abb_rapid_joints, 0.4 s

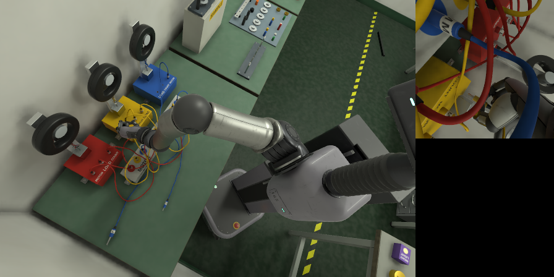R joints 121 28 -20 105 25 60 -75, 435 -530 127, -11 -90 -41, 99 -14 4, 0, tips 15 29 90, 16 46 92, 6 37 54, -9 36 48. Torso joints 814. Base. Camera 428 -128 891, -31 -24 -92, -86 48 17
MoveAbsJ [121.0,27.5,-19.9,105.2,25.4,59.6,-74.6], vmax, fine, tool0;
g_MoveTo 0.3;
Set_thumb [15.1,28.8,89.8];
Set_index [16.1,46.4,91.5];
Set_middle [5.5,37.2,53.8];
Set_ring [-8.7,36.1,47.7];
Set_torso [813.7];
Set_base [0.0,0.0,0.0];

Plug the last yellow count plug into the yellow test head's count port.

MoveAbsJ [116.0,28.4,-17.8,102.2,25.5,61.0,-73.4], vmax, fine, tool0;
g_MoveTo 0.0;
Set_thumb [14.8,32.0,88.9];
Set_index [16.6,43.0,89.6];
Set_middle [5.5,37.1,53.9];
Set_base [-0.1,0.0,0.0];
